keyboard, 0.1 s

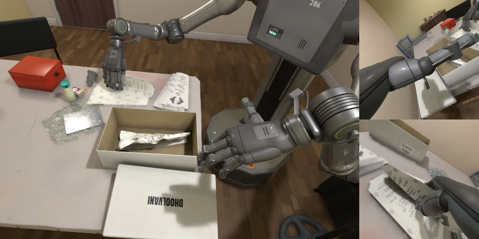R -235 626 797, 8 100 -1, -16 0 -99, 17, tips 23 61 143, 25 94 149, 5 96 149, -14 96 144, -35 106 130. L 151 434 265, -17 99 0, 98 17 1, 83, tips 146 -24 50, 25 -124 148, 5 -125 149, -15 -125 145, -32 -83 130. Camera 1367, 5 74 67, 100 -7 0

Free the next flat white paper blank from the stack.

R> x2 little 0 -1 0 L> x1
